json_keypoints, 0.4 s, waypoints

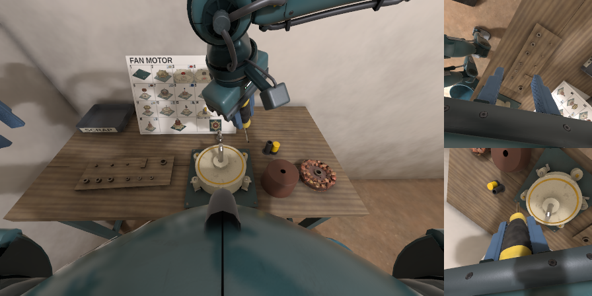R 378 -45 273, 28 -23 -93, -68 64 -37, 29. L 310 389 296, 0 0 -100, 94 34 0, 44. Base. Head 0 50. Camera 107 0 491, 64 0 -77, 0 -100 0
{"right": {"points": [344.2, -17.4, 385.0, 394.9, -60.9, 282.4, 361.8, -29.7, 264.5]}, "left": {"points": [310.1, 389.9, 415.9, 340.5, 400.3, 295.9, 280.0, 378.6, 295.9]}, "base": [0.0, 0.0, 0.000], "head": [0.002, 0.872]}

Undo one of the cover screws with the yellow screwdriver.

{"right": {"points": [360.5, -22.8, 380.3, 370.9, -63.5, 267.5, 366.8, -44.3, 262.0]}, "left": {"points": [310.1, 389.2, 416.1, 340.6, 399.7, 296.1, 280.1, 378.0, 296.1]}, "base": [-0.2, 0.0, 0.000], "head": [0.005, 0.872]}
